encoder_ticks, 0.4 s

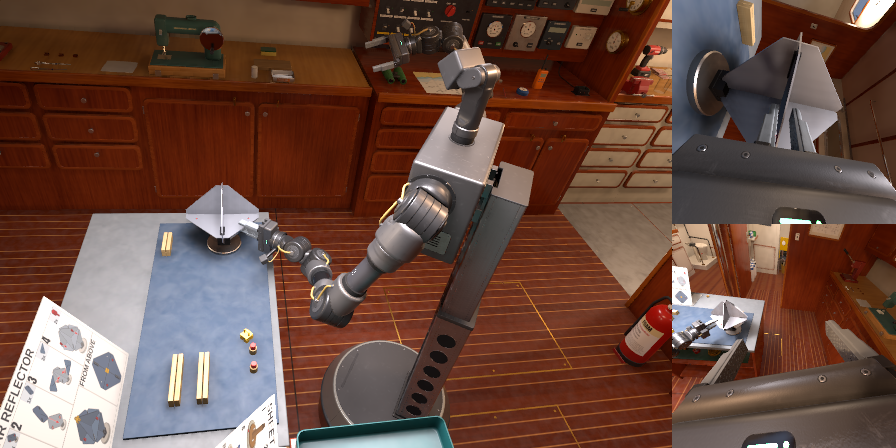R joints -3 83 54 121 -67 16 -98, 462 -451 1417, 81 48 -35, 58 -74 34, 110. L joints 22 15 -65 84 55 -17 -68, 631 132 971, 100 -3 -1, 1 0 100, 17. Torso joints 871. Base. Camera -5 1141 2018, 23 -73 -64, -91 -40 13
2019,2993,2661,3424,1289,2232,927,110,2294,2224,1311,3008,2676,1850,1277,17,871,0,0,2048

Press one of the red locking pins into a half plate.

2019,2993,2660,3424,1291,2232,927,110,2237,2282,1268,3130,2732,1847,1200,37,871,0,0,2048
